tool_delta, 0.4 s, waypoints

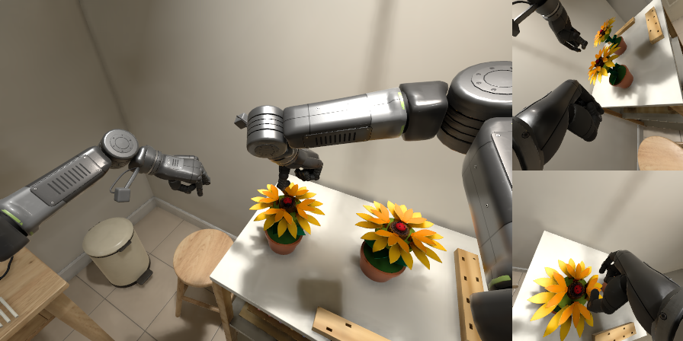R 98 403 442, 3 100 2, 78 -4 62, 22, tips 17 21 107, 17 72 108, 6 43 74, -10 40 66, -21 39 60. L -151 454 458, 19 95 26, -98 21 -4, 0, tips 21 -44 80, 18 -47 124, 6 -44 74, -10 -40 66, -22 -39 60. Base. Head -16 39. Camera 1464, 0 64 77, 100 0 0

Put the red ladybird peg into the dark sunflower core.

R465533464501498468517t498488508i499512508m500500500r500500500l500500500 L501499500t500500500i500500500m500500500r500500500l500500500 B500500500
